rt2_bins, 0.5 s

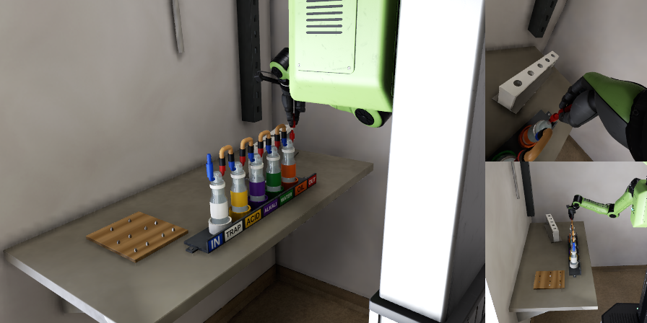R 509 -471 1008, -1 -3 -100, 36 -93 2, 7, tips 15 36 124, 23 56 125, 6 59 125, -10 44 55. Base. Camera -276 602 1344, 65 -69 -33, -74 -67 -4

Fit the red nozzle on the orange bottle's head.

0 129 129 109 126 129 143 255 128 129 128 128 128 128 128 128 128 128 128 128 128 128 128
